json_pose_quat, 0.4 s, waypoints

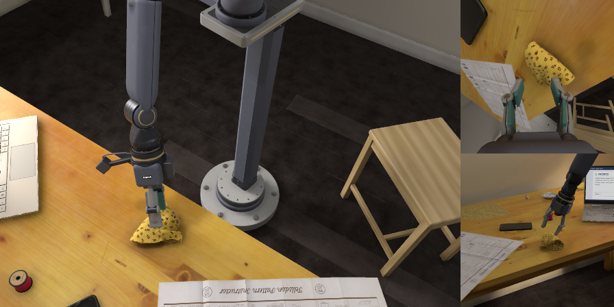R 596 198 78, 23 34 -91, -69 -60 -40, 51. Camera 855 572 827, -50 -38 -77, -66 75 6
{"arm": {"position": [0.596, 0.198, 0.078], "rotation": [0.206, -0.895, 0.395, -0.036], "gripper": 0.051}}

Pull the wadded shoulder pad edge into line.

{"arm": {"position": [0.608, 0.183, 0.076], "rotation": [0.017, -0.799, 0.601, -0.002], "gripper": 0.053}}
